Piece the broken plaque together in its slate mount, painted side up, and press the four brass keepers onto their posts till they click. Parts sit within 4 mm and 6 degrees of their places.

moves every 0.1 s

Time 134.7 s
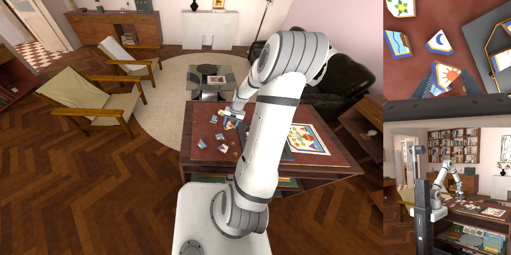C552 R566659379500600502590501456057e551531317 E503552

R556503497500518500500
R556504497500518500500
R553505497499518499500
R549504497499517499500
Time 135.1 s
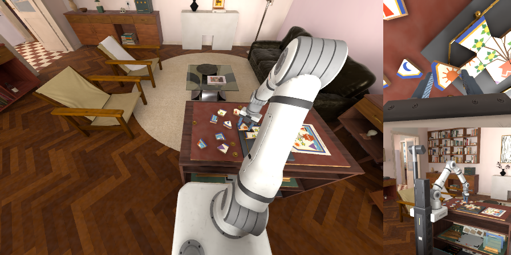C552 R589661377500600501575500434057e563534318 E503552

R537503498500513499500
R525502499501509500500
R511501499
hold
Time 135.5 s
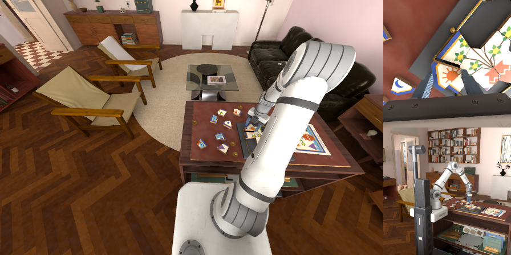C552 R598662377500600501567501426057e569536319 E503552

R500500500
hold
hold
R499502500
R499504500
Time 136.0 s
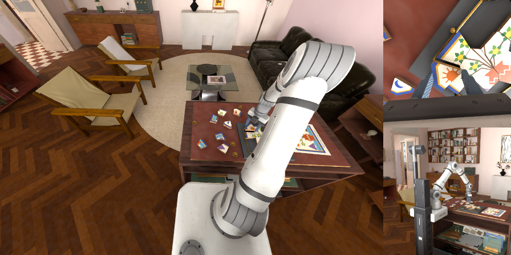C552 R598662377500600501568501426057e569536319 E503552

R499506501
R500507501
R500506500
R501506499
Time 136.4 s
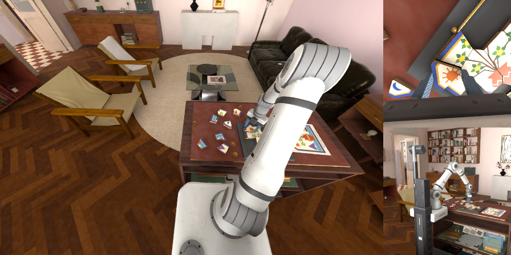C552 R598665377500600501568501426057e569538320 E503552

R501505499
R501504499
R501503499
hold
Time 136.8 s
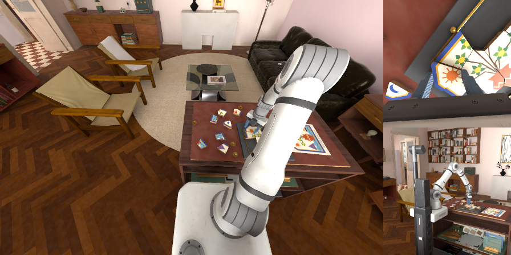C552 R598667377500600501568501426057e570539321 E503552

hold
R500500500500500500510
R500500500500500500504
hold
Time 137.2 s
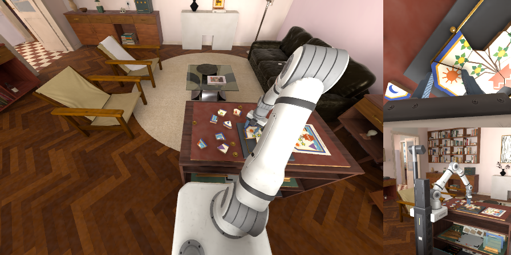C552 R598667377500600501568501426061e570539321 E503552

hold
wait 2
R500496500
R500491500
R500485500
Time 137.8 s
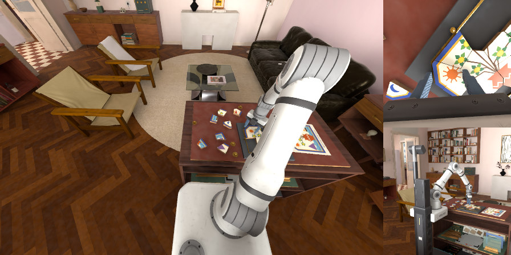C552 R598666377500600501568501426061e570538320 E503552

R499483500500501500500
R495485505500505500500
R490489512500510500505
R482494522500517500500
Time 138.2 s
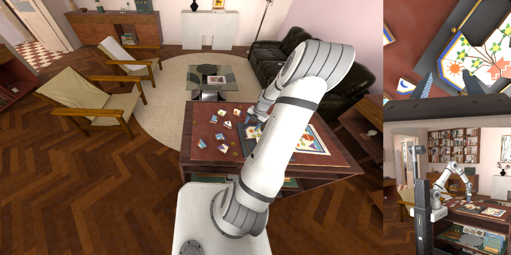C552 R596660379500600502562501422061e567536319 E503552

R476498530500523500500
R471500536500527500500
R469501539500529500500
R468502539500529500500
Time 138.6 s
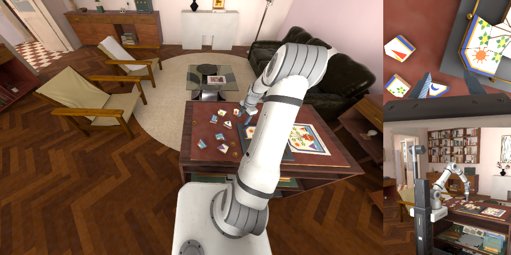C552 R585659393501600501530501404066e562540326 E503552

R468503539500529500500
R469506539500530500500
R469509539501530501500
R470510537501528501500
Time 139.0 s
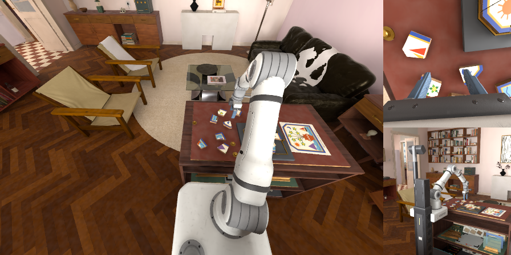C552 R572662410501600501487501401066e556548336 E503552

R472509534500526500500
R479507525500521500500
R486505517501514500500
R494502508501507500500
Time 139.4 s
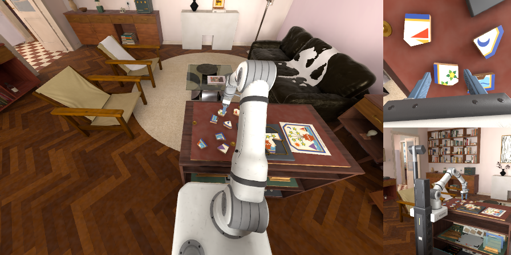C552 R562665421501600501458501409066e551556343 E503552

hold
hold
hold
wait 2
R500503500
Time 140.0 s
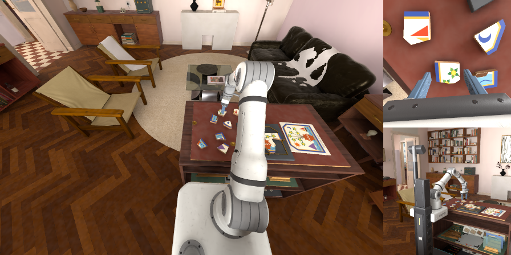C552 R562665422501600501456501410066e551556343 E503552

R500506500500500501500
R500510500
R500512500
R500512499
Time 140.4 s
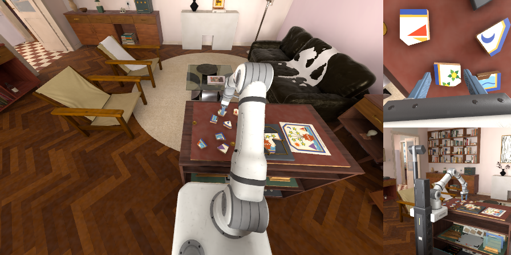C552 R562669422500600501456501410066e552558345 E503552

R500510499
R500507500
R500504500
hold
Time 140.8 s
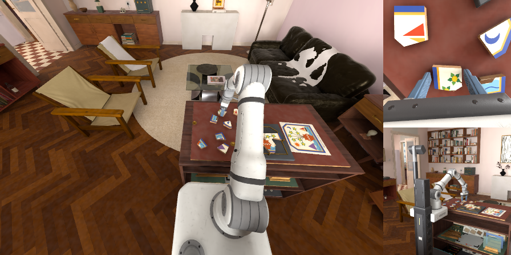C552 R562672422500600501456501410066e552560346 E503552

hold
R500500500500500500488
R500500500
hold
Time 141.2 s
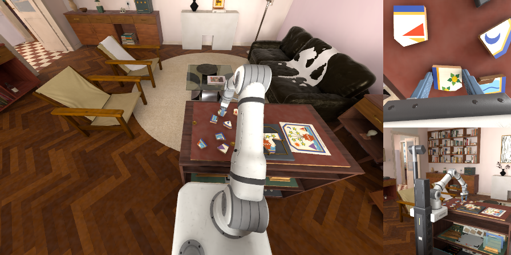C552 R562672422500600501456501410058e552560346 E503552

hold
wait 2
R500495500
R500491500
R500485500
